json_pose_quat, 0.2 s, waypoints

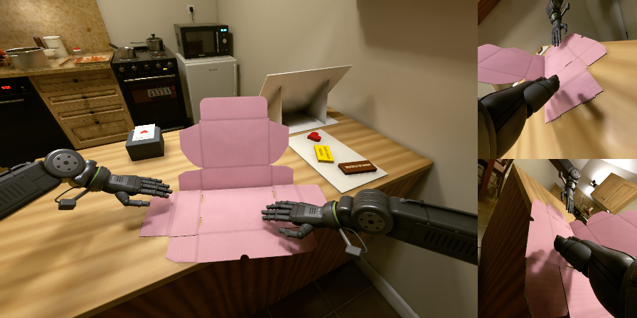R 401 -164 842, 9 17 -98, 46 86 19, 38, tips 44 74 63, 22 120 81, 4 128 87, -15 121 82, -32 104 71. L 499 252 865, 2 -10 -99, -20 97 -10, 35, tips 48 -77 62, 22 -120 81, 4 -129 86, -15 -123 81, -34 -104 71. Base. Head -4 39. Camera 138 -6 1317, 77 -5 -63, -7 -100 0
{"right": {"position": [0.401, -0.164, 0.842], "rotation": [0.024, 0.242, 0.965, 0.094], "gripper": 0.038, "thumb": [0.044, 0.074, 0.063], "index": [0.022, 0.120, 0.081], "middle": [0.004, 0.128, 0.087], "ring": [-0.015, 0.121, 0.082], "little": [-0.032, 0.104, 0.071]}, "left": {"position": [0.499, 0.252, 0.865], "rotation": [0.004, -0.101, 0.994, -0.051], "gripper": 0.035, "thumb": [0.048, -0.077, 0.062], "index": [0.022, -0.120, 0.081], "middle": [0.004, -0.129, 0.086], "ring": [-0.015, -0.123, 0.081], "little": [-0.034, -0.104, 0.071]}, "base": [0.000, 0.000, 0.000], "head": [-0.067, 0.680]}

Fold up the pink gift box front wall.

{"right": {"position": [0.402, -0.164, 0.841], "middle": [0.004, 0.130, 0.084], "ring": [-0.015, 0.122, 0.082]}, "left": {"ring": [-0.015, -0.124, 0.081]}}
